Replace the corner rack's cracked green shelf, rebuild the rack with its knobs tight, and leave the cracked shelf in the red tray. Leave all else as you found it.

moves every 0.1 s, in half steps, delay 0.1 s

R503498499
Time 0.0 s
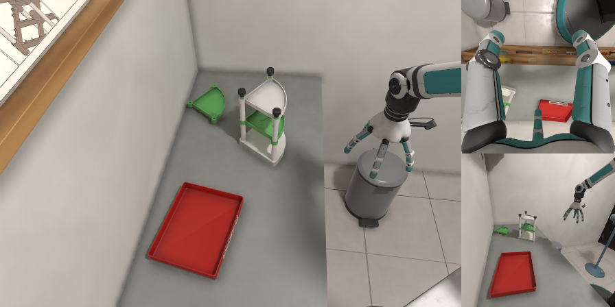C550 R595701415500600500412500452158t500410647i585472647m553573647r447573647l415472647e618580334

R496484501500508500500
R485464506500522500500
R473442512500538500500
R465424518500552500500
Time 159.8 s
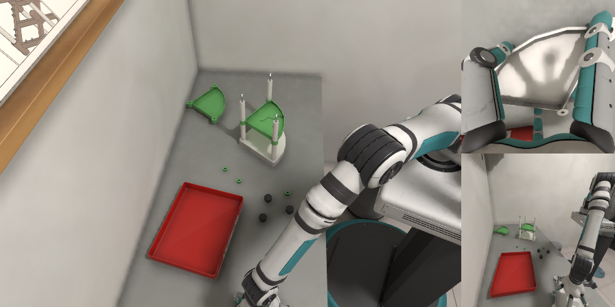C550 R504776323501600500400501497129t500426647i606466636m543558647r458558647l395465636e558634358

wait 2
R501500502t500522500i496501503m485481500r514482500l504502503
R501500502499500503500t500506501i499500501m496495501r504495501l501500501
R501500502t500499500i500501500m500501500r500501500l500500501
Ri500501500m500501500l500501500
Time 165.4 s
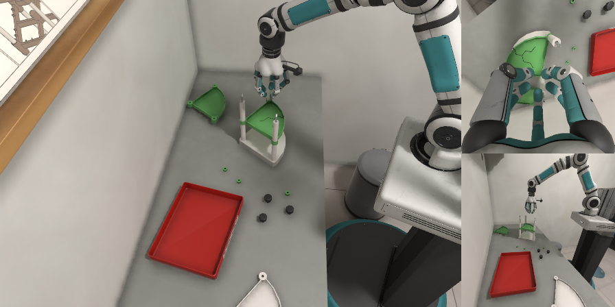C550 R520699486500600499400500498031t500475646i521493646m513518645r487518646l479493645e591588434

R513498624r500501500
R512496609
R509496590
R508498566
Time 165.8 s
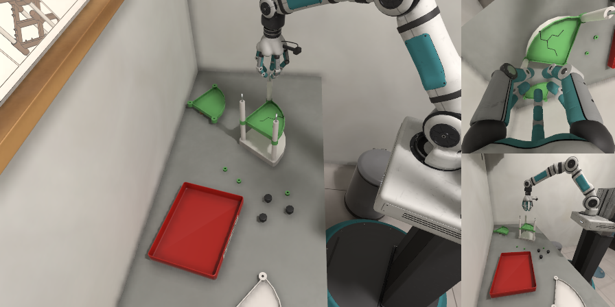C550 R522699513500600499400500498033t500475647i523493646m515520647r486520647l477493646e587597448

R506498546
R503498523
hold
hold
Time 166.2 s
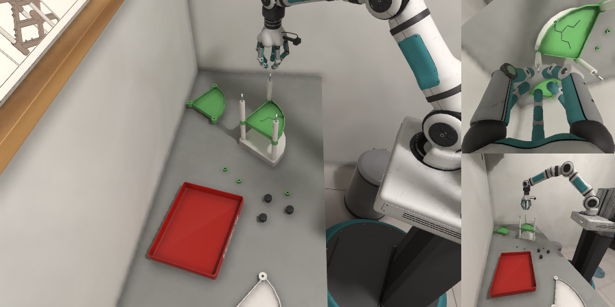C550 R524699527500600499400500498033t500475647i523493646m515520647r486520647l477493646e586602454

hold
hold
hold
R501498497
hold
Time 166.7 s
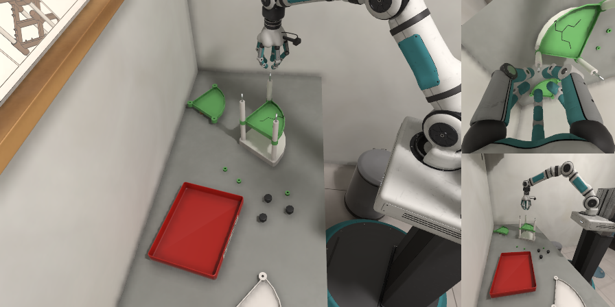C550 R524699527500600500400500498033t500475647i523493646m515520647r486520647l477493646e586602453

hold
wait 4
R502524499
R502552499
R502570499
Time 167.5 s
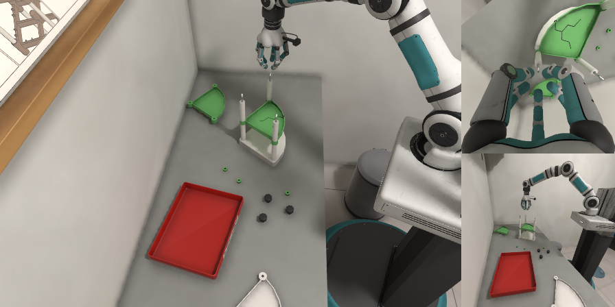C550 R524700526500600500400500498033t500475647i523493646m515520647r486520647l477493646e586602454

R502570499
R502570499
R502568499
R502558499
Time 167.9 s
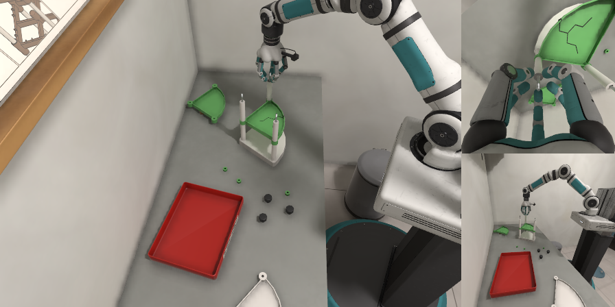C550 R524714527500600500400500498033t500475647i523493646m515520647r486520647l477493646e583608457

R502542499
R503522496
hold
R502498499
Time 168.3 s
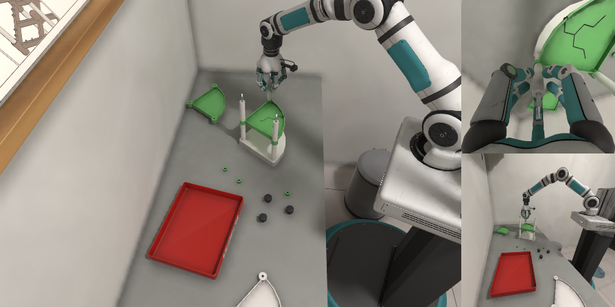C550 R524726526500600500400500498033t500475647i523493646m515520647r486520647l477493646e581612459

hold
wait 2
Rt500504500i497501500m498497500r502496500l503501500
Rt500508500i494502500m496494500r504494500l506502500
Rt500506500i491503500m494492500r504493500l509503500
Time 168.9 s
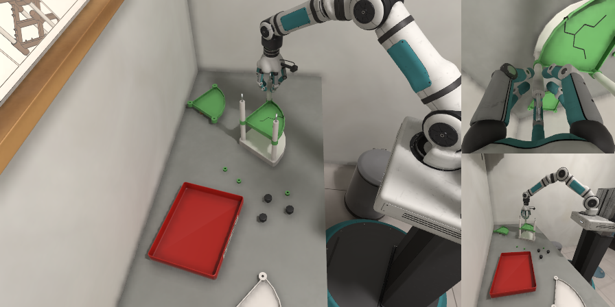C550 R524726526500600500400500498032t500476647i523493647m514519647r486519647l478493646e581612459

Rt500506500i495501500m496496500r504495500l505501500
Rt500505500i495501500m496495500r504495500l505502500
Rt500503498i497501498m498497498r503497498l503501498
Rt500506496i492503495m494492494r506492494l508503495
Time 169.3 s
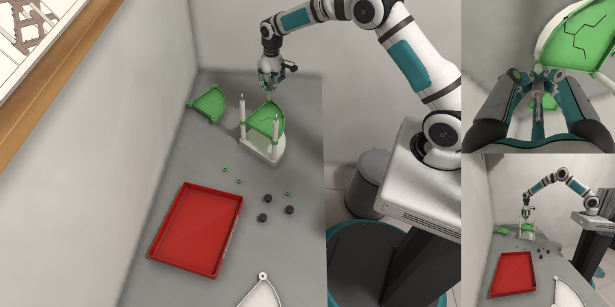C550 R524726526500600500400500498017t500484648i516495647m510514648r490514648l484495647e581612459

R502498499t500510493i487504492m491487490r508488490l513504492
Rt500511494i487504492r508487491l513504492
Rr508488492
hold
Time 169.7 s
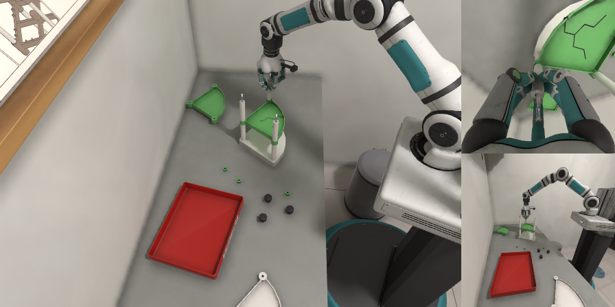C550 R524726526500600500400500498014t500484646i514495645m509512646r492512646l486495646e581612459

Rr507488492
hold
R502480499
R502448499
R502422499
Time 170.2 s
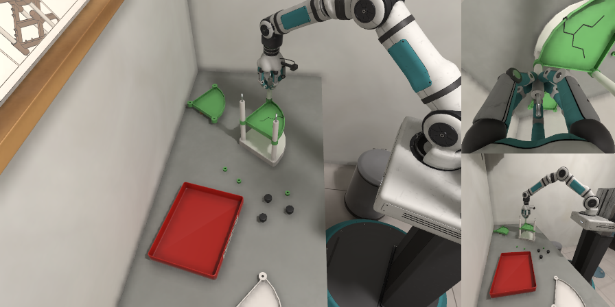C550 R524723526500600500400500498014t500484646i514495645m509512646r491512646l486495645e581611459

R502416499
R502418499i489505493
R502420499
R502420499
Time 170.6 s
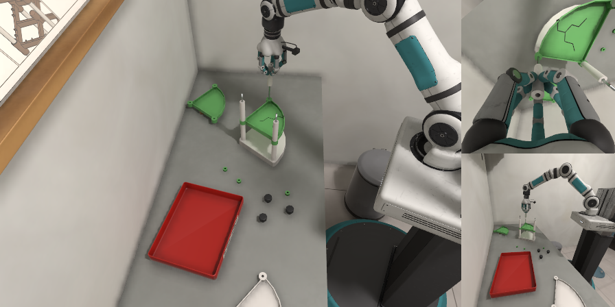C550 R524706526499600500400499498014t500484646i514495645m509512646r491512646l486495645e585604455

R502418499
R502430499
R502452499
R501466486
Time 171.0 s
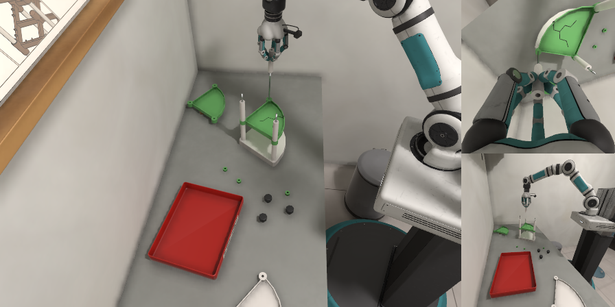C550 R524690526499600500400499498014t500484646i514495645m508512646r491512646l486495645e588600452

R503468462
R501472429
R502482397
R504492378
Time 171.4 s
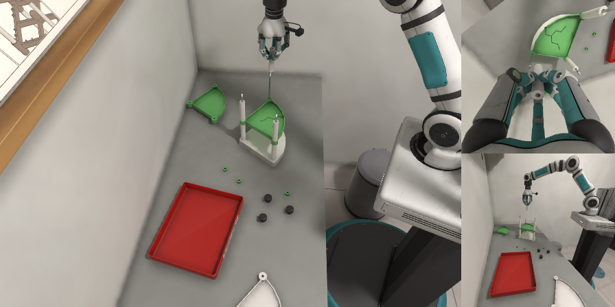C550 R523685516499600500400499498014t500484646i514495645m508512646r491512646l486495645e590594446

R503498372i489504494m493487492r507488492l512505493
R503500372
R504500374
R504502374
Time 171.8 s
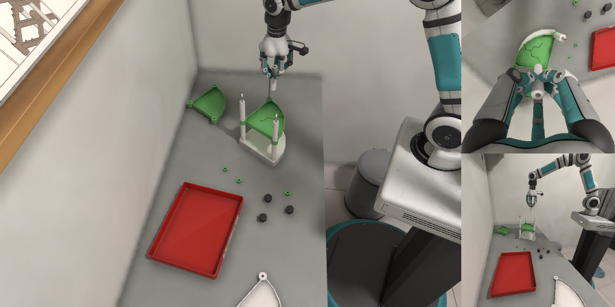C550 R523684488500600501400500498014t500484646i514495645m509512646r491512646l486495645e597584431

R504506374
R505516376
R505530380
R504548387
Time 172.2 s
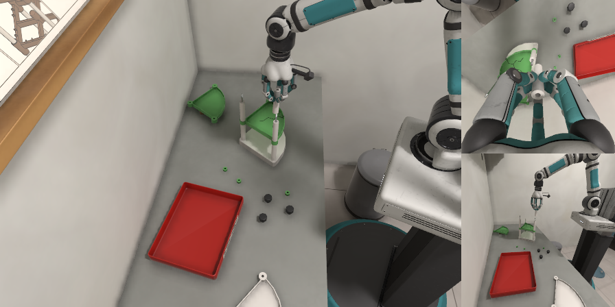C550 R523687461500600501400500498014t500484646i514495646m509512646r491512646l486495645e603578418

R504564396
R503576403
R503582408t500511494r506487492
R504586410
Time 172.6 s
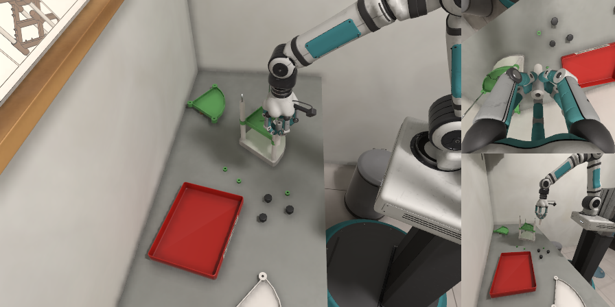C550 R523700441500600501400500498014t500484646i514495646m509512646r491512646l486495645e602578413

R504586410
R504586410
R504586410
R504586410
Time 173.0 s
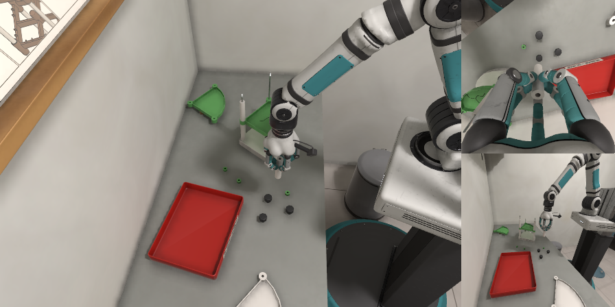C550 R524721418500600501400500498014t500484646i514495645m509512646r491512646l486495645e592582410

R504586410
R503586410
R502586413498498501500
R503584424
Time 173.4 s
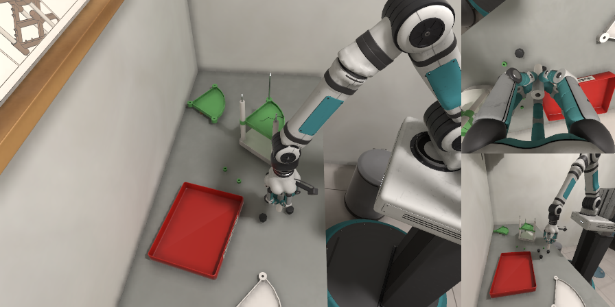C550 R524741398500600501400500498014t500484646i514495645m509512646r491512646l486495645e578589402

R503580437
R501568459
R502554478
R502538490
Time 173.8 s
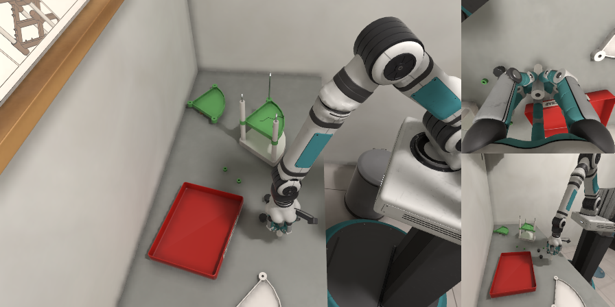C550 R524757386500600500400500497014t500484646i514495645m509512646r491512646l486495645e566600394

R501528497
R503516501
R501506502
hold
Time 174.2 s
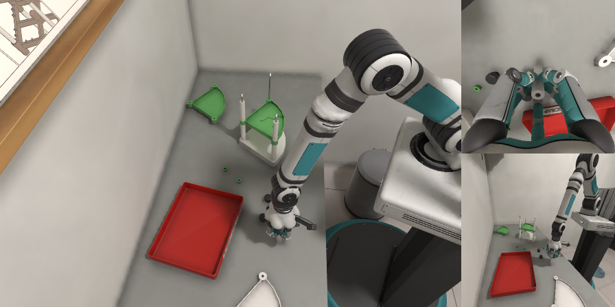C550 R524762385500600500400500497014t500484646i514495645m509512646r491512646l486495645e561605392

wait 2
Rt500506497i495502497m497493496r503493496l506503497
Rt500499500i499500500m500499500r500499500l501500500
Ri501500500m500501500r500501500l499500500
Rm500501500r500501500
Rt500500499i501500499m501501499r499501499l499500499
Rt500499500i501500500
R503498501t500495500i505498500m503504500r496504500l495498500
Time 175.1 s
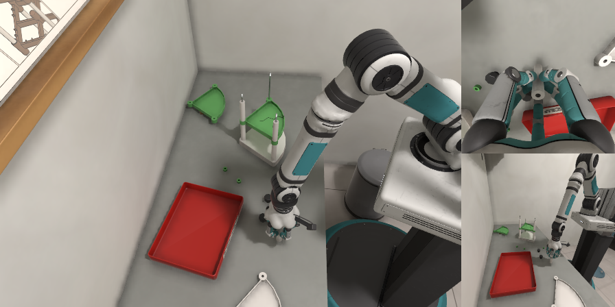C550 R524763386500600500400500497018t500483646i516495645m510514646r490514646l484495645e561605392

R503494501t500492500i507498500m505506500r495506500l493498500
R503476501t500494500i506498501m504505501r496505501l494498501
R503458501
R500450500
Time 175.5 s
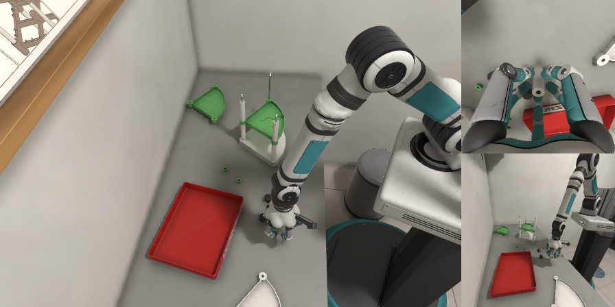C550 R524761386500600500400500497031t500476646i521493646m514518646r486519646l479493645e563604393

R502448504
R499442512
R494436528
R487430557
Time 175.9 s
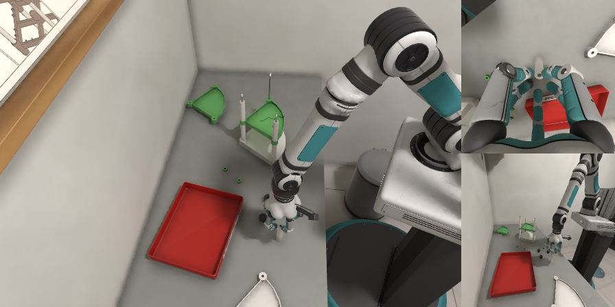C550 R523748387500600500400500497033t500475646i523492646m514519647r486519647l478493646e570596394

R480426583
R477428598
R474432604
R473436607
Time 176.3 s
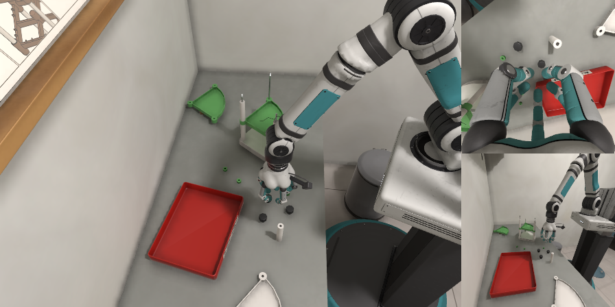C550 R519733405500600499400500497033t500475646i523492646m514519647r486519647l478492646e579589404

R473436607
R475436606
R473436607
R474440609
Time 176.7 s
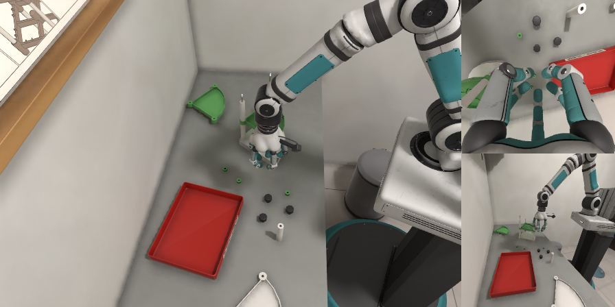C550 R513719428500600499400500497033t500475646i523492646m514519647r486519647l478492646e584586413

R474442609
R473450612
R472458614
R469466618
